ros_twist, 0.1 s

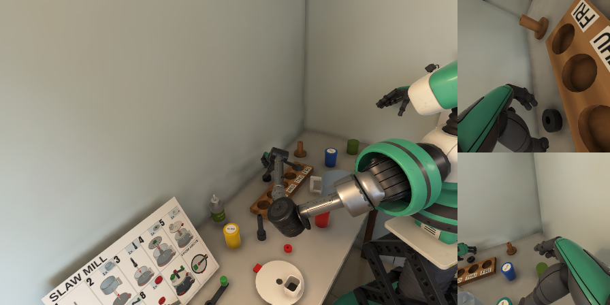R 417 -221 1155, 7 70 -71, 100 -9 1, 96, tips 15 -12 123, 21 106 124, 4 106 125, -13 107 122, -28 104 102. L 593 293 908, 32 38 -86, -77 63 -1, 59, tips 15 -10 124, 23 -83 125, 6 -83 125, -10 -40 66, -22 -39 60. Base. Camera -343 732 1692, 81 -23 -53, -35 -92 -14

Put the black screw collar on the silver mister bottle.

right_twist: {linear: {x: 0.000, y: 0.000, z: 0.000}, angular: {x: 0.00, y: 0.00, z: 0.00}}
right_gripper: {position: 0.096}
right_thumb: {thumb_x: 0.000, thumb_y: 0.000, thumb_z: 0.000}
right_index: {index_x: 0.000, index_y: 0.000, index_z: 0.000}
right_middle: {middle_x: 0.000, middle_y: 0.000, middle_z: 0.000}
right_ring: {ring_x: 0.000, ring_y: 0.000, ring_z: 0.000}
right_little: {little_x: 0.000, little_y: 0.000, little_z: 0.000}
left_twist: {linear: {x: -0.005, y: -0.001, z: -0.073}, angular: {x: 0.00, y: 0.00, z: 0.00}}
left_gripper: {position: 0.058}
left_thumb: {thumb_x: 0.000, thumb_y: 0.000, thumb_z: 0.000}
left_index: {index_x: 0.000, index_y: 0.000, index_z: 0.000}
left_middle: {middle_x: 0.000, middle_y: 0.000, middle_z: 0.000}
left_ring: {ring_x: 0.000, ring_y: 0.000, ring_z: 0.000}
left_little: {little_x: 0.000, little_y: 0.000, little_z: 0.000}
cmd_vel: {linear: {x: 0.000, y: 0.000}, angular: {z: 0.00}}
